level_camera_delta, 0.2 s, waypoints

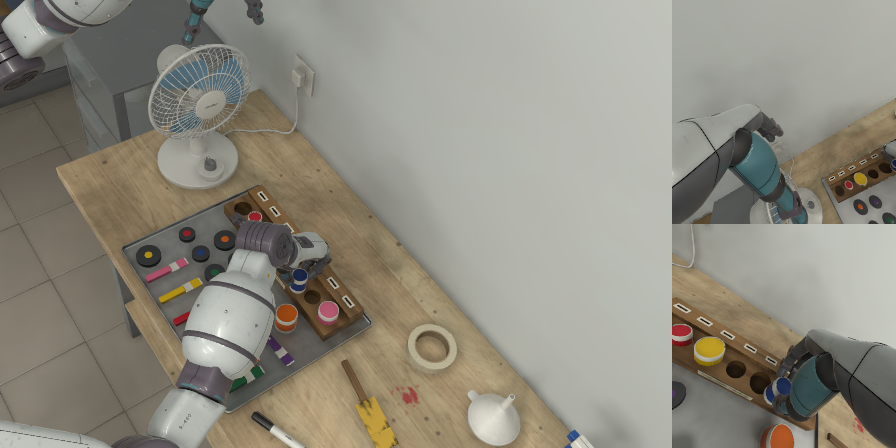R 68 1261 817, -1 100 -1, 82 1 57, 29, tips 21 33 153, 33 82 154, 9 82 155. L -115 791 1045, 0 100 0, -80 0 -60, 119, tips 21 14 152, 30 -130 154, 6 -130 154. Base. Camera 1371, 9 79 60, 99 -12 0

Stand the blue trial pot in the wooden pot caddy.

R528505489500499499485t500513497i499495499m500493498 L500499501500500500500 B500501500
